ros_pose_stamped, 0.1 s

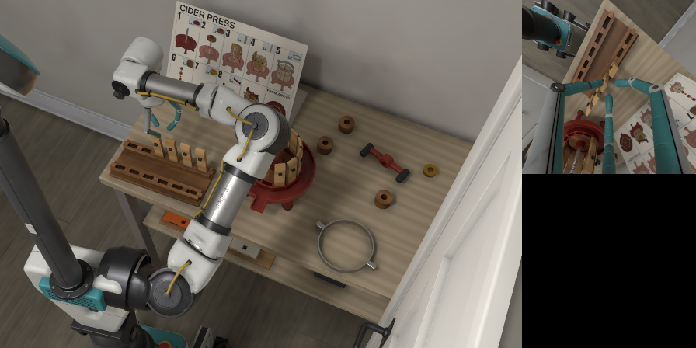R 524 3 181, -1 0 -100, 99 -11 -1, 27, tips 0 -20 199, 17 10 199, -18 11 199. Base. Camera -350 -496 1595, 49 12 -87, 23 -97 -1
pose: {position: {x: 0.5236, y: 0.0031, z: 0.1810}, orientation: {x: -0.745, y: -0.668, z: 0.004, w: 0.001}}
gripper: {position: 0.0275}
thumb: {thumb_x: 0.0000, thumb_y: -0.0201, thumb_z: 0.1993}
index: {index_x: 0.0172, index_y: 0.0099, index_z: 0.1993}
middle: {middle_x: -0.0175, middle_y: 0.0105, middle_z: 0.1993}
base: {forward: 0.0000, left: 0.0000, turn_left: 0.000}

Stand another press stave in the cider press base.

pose: {position: {x: 0.5268, y: 0.0257, z: 0.1626}, orientation: {x: -0.755, y: -0.655, z: 0.000, w: -0.001}}
thumb: {thumb_x: 0.0000, thumb_y: -0.0194, thumb_z: 0.1989}
index: {index_x: 0.0164, index_y: 0.0099, index_z: 0.1992}
middle: {middle_x: -0.0172, middle_y: 0.0102, middle_z: 0.1993}
base: {forward: 0.0000, left: -0.0002, turn_left: 0.000}
